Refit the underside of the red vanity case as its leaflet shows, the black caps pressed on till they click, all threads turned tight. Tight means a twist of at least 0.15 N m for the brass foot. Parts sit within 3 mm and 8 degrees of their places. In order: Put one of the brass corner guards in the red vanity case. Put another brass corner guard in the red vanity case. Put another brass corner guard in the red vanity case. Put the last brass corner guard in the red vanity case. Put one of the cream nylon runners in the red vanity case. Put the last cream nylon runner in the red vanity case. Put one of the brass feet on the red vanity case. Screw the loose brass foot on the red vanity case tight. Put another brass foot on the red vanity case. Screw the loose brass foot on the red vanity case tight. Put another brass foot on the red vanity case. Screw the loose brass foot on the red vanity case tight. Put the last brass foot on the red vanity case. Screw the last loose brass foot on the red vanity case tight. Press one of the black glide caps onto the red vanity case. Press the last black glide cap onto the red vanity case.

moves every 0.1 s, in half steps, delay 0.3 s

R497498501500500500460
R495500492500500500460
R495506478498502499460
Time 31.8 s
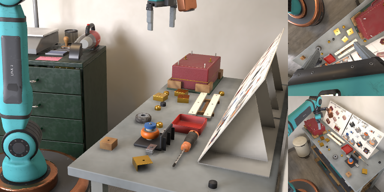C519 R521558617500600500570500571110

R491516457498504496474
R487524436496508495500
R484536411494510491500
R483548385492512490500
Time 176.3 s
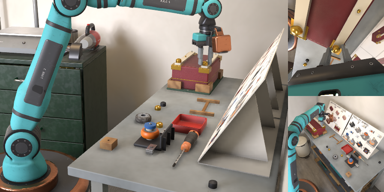C519 R569599646500600500585500552032

R497496501500358500500
R497496501500360500500
R497496498501360498500
R497498498501360498500
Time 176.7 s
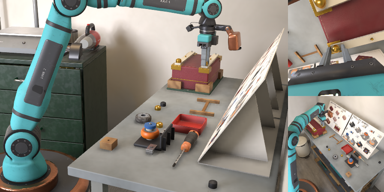C519 R569599646500600500523500597032

R497498498501358498500
R497498501500358500500
R497496501500358500500
R497496501500358500500
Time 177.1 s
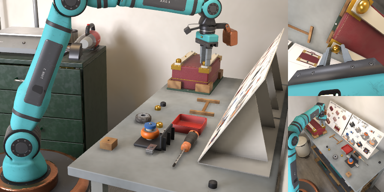C519 R569599646500600500447500585032

R498496499500358500500
R498496499500358500500
R497496501499360502500
R497496501499360502500
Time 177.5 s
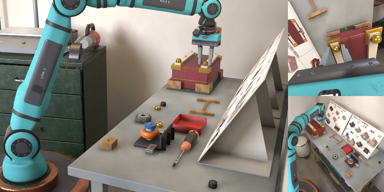C519 R569599646501600500401501512032

R497498501499360502500
R498498499500358500500
R498498499500366500500
R497496501500402500500
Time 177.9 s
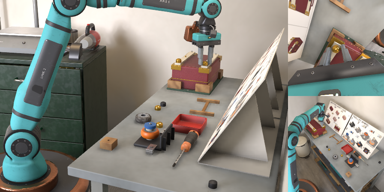C519 R569599646500600500422500438032

R497496501
R497496501500478500500
hold
hold
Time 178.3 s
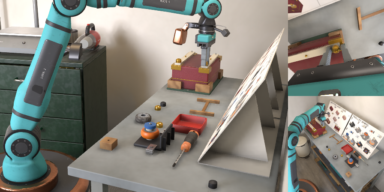C519 R569599646500600500469500405032

hold
hold
R497498501500502500468
hold
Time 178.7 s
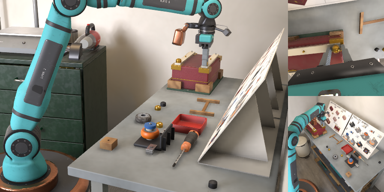C519 R569599646500600500474500403032

hold
hold
R497496501500508500500
R497496501500522500500
R497496501500552500500
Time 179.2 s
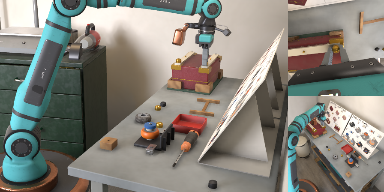C519 R569599646500600500473500404023

R497496501500588500500
R497496501500618500500
R497496501500634500500
R497496501500638500500
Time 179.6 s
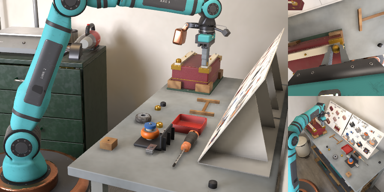C519 R569599646500600500444500417023

R497496501500640500500
R497496501500642500500
R497496501500642500500
R497496501500642500500
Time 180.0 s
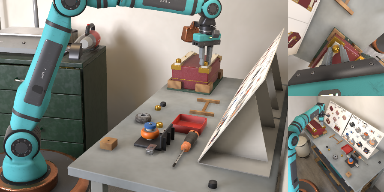C519 R569599646500600500402500479023

R497496501500642500500
R497496501500642500500
R497496501500642500500
R497496501500640500500
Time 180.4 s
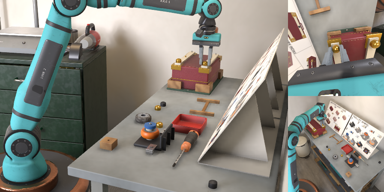C519 R569599646500600500412500547023

R497496501501640498500
R497496501500642500500
R497496501500642500500
R497496501500642500500
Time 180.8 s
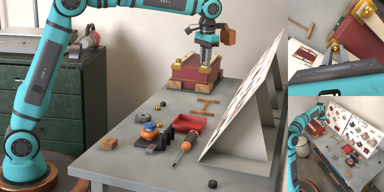C519 R569599646500600500471500596023

R497496501500642500500
R497496501500642500500
R497496501500642500500
R498496499500640500500
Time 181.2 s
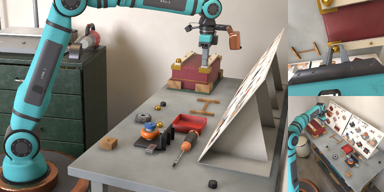C519 R569599646500600500548500588023

R498496499500640500500
R498496499500642500500
R497496501500642500500
R497496501500642500500
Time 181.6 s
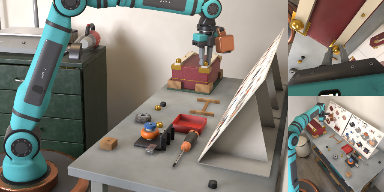C519 R569599646500600500596500528023

R497496501500642500500
R497496501500618500500
R497496501500576500500
hold
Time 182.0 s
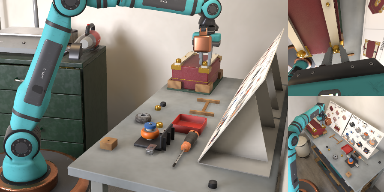C519 R569599646500600500587500451023

hold
hold
hold
R498496499500500500510
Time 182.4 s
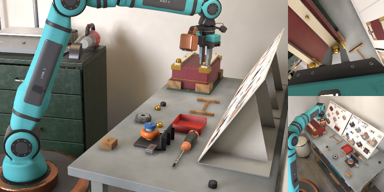C519 R569600646501600500567500425023

R498496499500500500509
hold
hold
R496496500500498500500
R496498500500484500500
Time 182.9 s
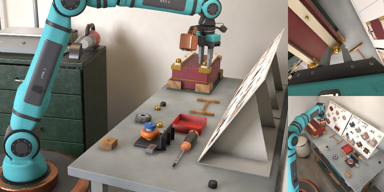C519 R569599646500600500567500425032

R496498500500464500500
R497498501500430500500
R497498501500396500500
R497496501500374500500
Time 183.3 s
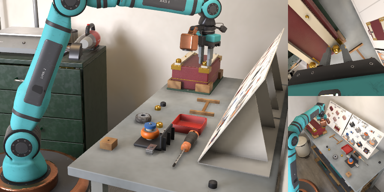C519 R569600646500600500575500433032

R497496501500364500500
R497496501500360500500
R497498501500358500500
R498498499501358498500
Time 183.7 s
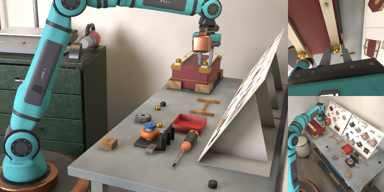C519 R569599646500600500599500485032

R498496499501358498500
R498496499501360498500
R497496501501360498500
R497498501501360498500
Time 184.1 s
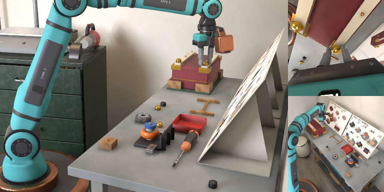C519 R569600646499600500580500560032

R497498501501358498500
R496496500501358498500
R496496500500358500500
R498496499500360500500
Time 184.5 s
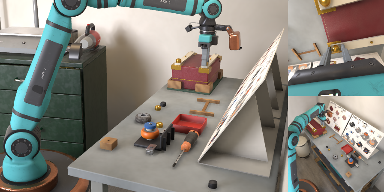C519 R569600646500600500504500600032

R498496499500360500500
R498498499500360500500
R497496501500358500500
R497496501500358500500
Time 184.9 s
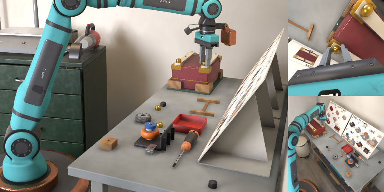C519 R569600646500600500432500573032

R497496501500358500500
R498496499502360501500
R498498499502360501500
R498498499500360500500
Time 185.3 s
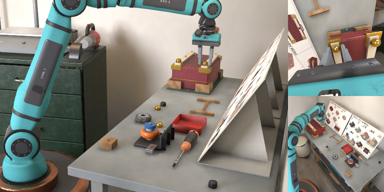C519 R569599646500600500401500513032

R497498501500358500500
R497496501500358500500
R497496501500366500500
R497496501500402500500
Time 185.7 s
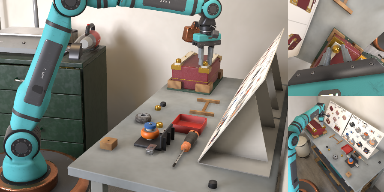C519 R569600646500600500421500439032

hold
hold
hold
hold
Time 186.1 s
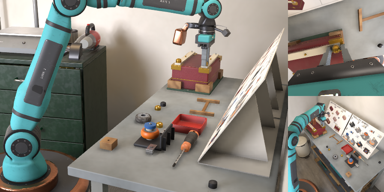C519 R569599646500600500470501405032

hold
R498498499500500500468
hold
hold
hold
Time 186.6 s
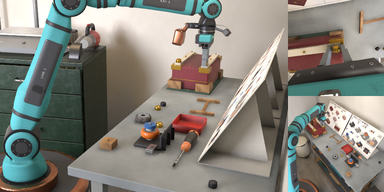C519 R569599646500600500472500404023

R497498501500508500500
R497498501500524500500
R497498501500552500500
R497498501500586500500
R498498499500614500500
